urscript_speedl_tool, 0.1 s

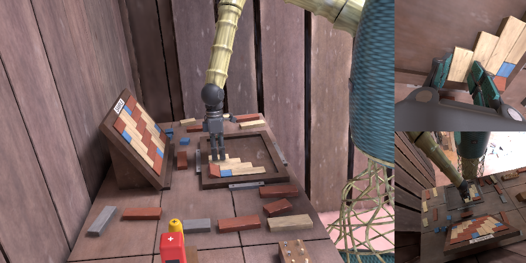R 20 595 1078, 1 99 -15, 1 -15 -99, 46. Base. Camera 642, -4 42 91, 99 10 0

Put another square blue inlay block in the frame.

speedl(in_tool([-0.020, -0.020, -0.088, 0.00, 0.00, 0.00]), a=5)
rq_move(136)
set_base([0.000, 0.000, 0.00])
